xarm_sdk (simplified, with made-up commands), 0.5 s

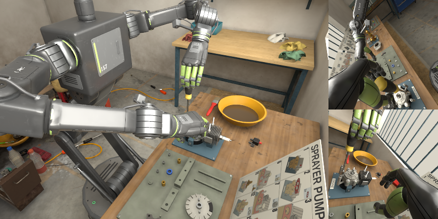R 494 -138 1019, 3 35 -94, 56 77 30, 45, tips 15 17 124, 24 77 125, 7 77 125, -10 40 66, -21 39 60. L 414 42 1102, 0 1 -100, -3 100 1, 46, tips 15 -16 124, 21 -78 125, 4 -77 126, -13 -78 121, -28 -79 110. Base. Camera 645 -597 1476, -37 71 -60, 89 45 -2
right.set_servo_cartesian([494.5, -137.7, 1019.0, 162.2, -9.9, 147.1])
right.set_gripper_position(395)
right.move_thumb(15.4, 17.3, 124.0)
right.move_index(23.7, 76.8, 125.0)
right.move_middle(6.6, 76.9, 124.6)
right.move_ring(-9.8, 40.4, 65.8)
right.move_little(-21.5, 39.4, 59.7)
left.set_servo_cartesian([414.4, 42.4, 1101.9, 179.2, 0.1, -178.0])
left.set_gripper_position(411)
left.move_thumb(14.7, -16.1, 124.1)
left.move_index(21.0, -77.7, 125.5)
left.move_middle(4.0, -77.3, 125.6)
left.move_ring(-12.8, -77.7, 121.4)
left.move_little(-27.6, -79.4, 109.7)
base.move(0.0, 0.0, 0.0)

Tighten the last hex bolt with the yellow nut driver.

right.set_servo_cartesian([494.7, -138.1, 1018.1, 162.2, -9.9, 147.1])
right.move_thumb(15.1, 16.7, 123.9)
right.move_index(23.5, 77.2, 125.0)
right.move_middle(6.3, 77.6, 124.6)
right.move_ring(-9.8, 40.4, 65.6)
right.move_little(-21.5, 39.6, 59.4)
left.set_servo_cartesian([414.8, 39.2, 1101.9, 179.5, -0.2, -129.3])
left.set_gripper_position(412)
left.move_thumb(14.8, -15.6, 124.1)
left.move_middle(3.9, -77.8, 125.6)
left.move_ring(-12.8, -77.9, 121.4)
left.move_little(-27.5, -79.1, 109.4)
